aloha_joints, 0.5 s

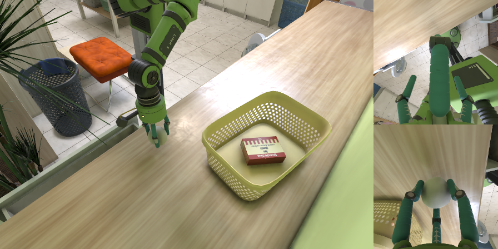R joints 114 -10 127 108 82 54 -15, 426 -409 968, 12 0 -99, -96 -26 -11, 54. L joints 154 23 -111 91 -32 99 -118, 345 76 1343, 0 0 -100, 0 -100 0, 102. Torso joints 789. Camera 807 -702 1533, -45 51 -73, 74 67 2
[2.695, 0.404, -1.930, 1.592, -0.566, 1.734, -2.066, 1.00, 1.983, -0.179, 2.209, 1.886, 1.434, 0.939, -0.261, 0.53, 0.789]

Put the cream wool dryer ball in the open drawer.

[2.696, 0.403, -1.930, 1.590, -0.566, 1.735, -2.066, 1.00, 1.981, 0.187, 2.052, 1.903, 1.463, 0.993, -0.005, 0.50, 0.789]
